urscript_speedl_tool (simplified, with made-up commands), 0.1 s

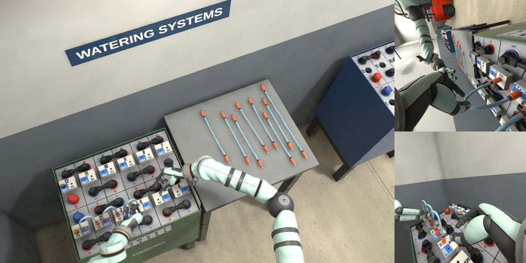R -113 1381 445, -55 59 -59, -77 -9 63, 5, tips 13 26 105, 13 52 106, 6 36 62. L -214 1377 368, -35 54 77, -90 4 -43, 5, tips 12 -26 104, 13 -52 105, 5 -37 62. Base. Camera 2394, 2 90 44, 100 -2 0

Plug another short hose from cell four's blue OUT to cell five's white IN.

right: speedl(in_tool([0.014, -0.078, -0.160, 0.15, -0.53, -0.45]), a=5)
right: rq_move(239)
right: set_thumb([0.000, 0.000, 0.000])
right: set_index([0.000, 0.000, 0.000])
right: set_middle([0.000, 0.000, 0.000])
left: speedl(in_tool([-0.116, -0.088, -0.030, -0.07, 0.44, -0.02]), a=5)
left: rq_move(239)
left: set_thumb([0.000, 0.000, 0.000])
left: set_index([0.000, 0.000, 0.000])
left: set_middle([0.000, 0.000, 0.000])
set_base([0.000, 0.000, 0.00])
